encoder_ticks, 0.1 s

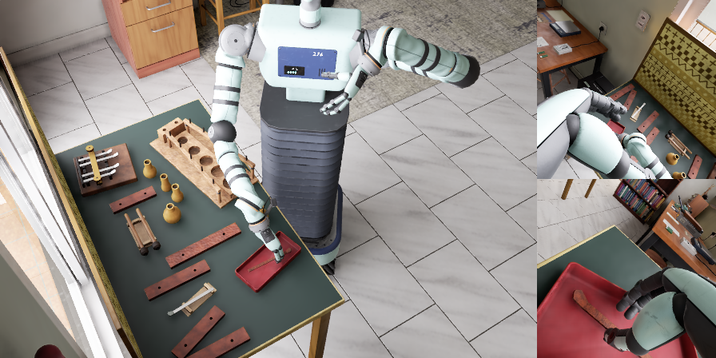R joints 44 13 -28 59 58 -59 6, 584 -46 28, -2 12 -99, 81 59 5, 22, tips 13 22 104, 18 57 105, 3 57 105. L joints 97 69 -43 108 -97 83 -98, 424 63 585, -16 -86 -49, -91 -7 41, 81, tips 13 10 103, 18 -89 104, 3 -89 105. Torso joints 299. Base. Camera 1478 48 1535, -62 -8 -78, -11 99 -1
2552,2191,1725,2725,2709,1378,2120,22,13,22,104,18,57,105,3,57,105,3148,2836,1560,3281,945,2993,939,81,13,10,103,18,-89,104,3,-89,105,299,0,0,2048

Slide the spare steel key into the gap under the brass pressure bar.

2549,2216,1735,2808,2705,1313,2191,22,13,22,104,18,57,105,3,57,106,3148,2836,1560,3282,945,2993,939,81,13,10,103,18,-89,104,3,-89,105,299,0,0,2048
